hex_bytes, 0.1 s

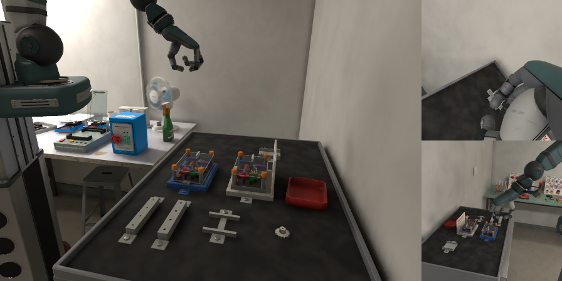R -74 81 852, 0 100 0, 100 0 6, 6, tips 17 32 106, 18 62 108, 6 44 74. Base. Camera 315, 0 33 94, 100 -1 0

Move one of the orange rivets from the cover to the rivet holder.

7F7805801800800800F1B800800800800800800800800800800800740
